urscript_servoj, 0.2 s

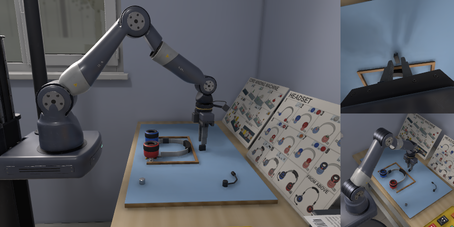R joints -9 52 73 0 56 1, 580 83 61, -1 0 -100, 14 -99 0, 23. Torso joints 494. Base. Camera 396 -834 409, 6 97 -25, 100 -6 1
servoj([-0.1577, 0.9013, 1.2665, 0.0004, 0.9810, 0.0127])
rq_move(201)
set_torso([0.494])
set_base([0.000, 0.000, 0.0000])

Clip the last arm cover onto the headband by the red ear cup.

servoj([-0.1601, 0.9280, 1.2687, -0.0002, 0.9530, 0.0067])
set_base([0.000, 0.000, 0.0005])
